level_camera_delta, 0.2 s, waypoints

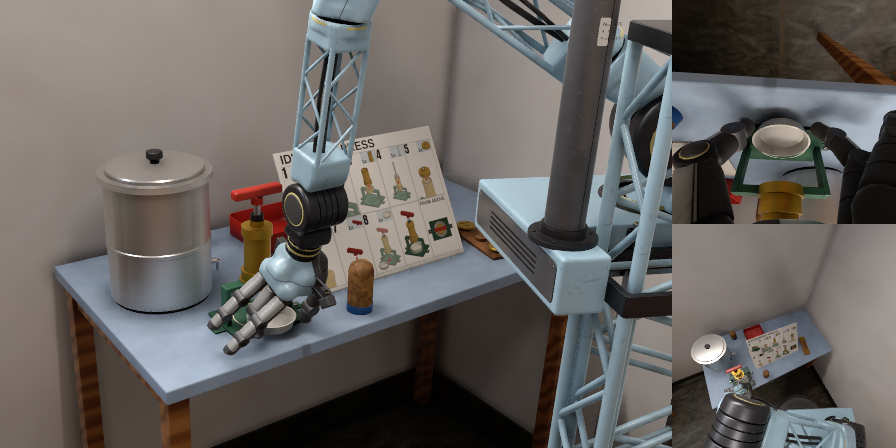R -76 734 1297, -20 94 28, -81 0 -59, 77, tips 0 -53 176, 30 125 157, 0 47 178, -30 124 157. Camera 768, 1 38 92, 100 -3 0

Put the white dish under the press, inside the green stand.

R502500498500500500490t500507500i500500500m500496500r500500500
